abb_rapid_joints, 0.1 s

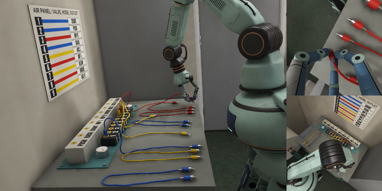R joints 39 36 120 -14 34 -27, 255 -265 888, -28 0 -96, 96 0 -28, 9, tips 0 -20 146, 7 4 145, -8 5 145. Torso joints 322. Base. Camera 253 1000 1271, 18 -95 -26, -98 -16 -11
MoveAbsJ [38.5,35.6,120.3,-13.6,34.5,-26.5], vmax, fine, tool0;
g_MoveTo 9.1;
Set_thumb [0.0,-20.2,145.7];
Set_index [7.0,4.3,145.0];
Set_middle [-8.1,4.5,145.1];
Set_torso [322.0];
Set_base [0.0,0.0,0.0];

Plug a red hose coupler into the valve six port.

MoveAbsJ [38.7,32.7,120.5,-12.7,37.1,-27.7], vmax, fine, tool0;
g_MoveTo 0.0;
Set_thumb [0.0,-12.4,142.7];
Set_index [-1.0,-1.7,141.0];
Set_middle [0.9,-0.5,140.1];
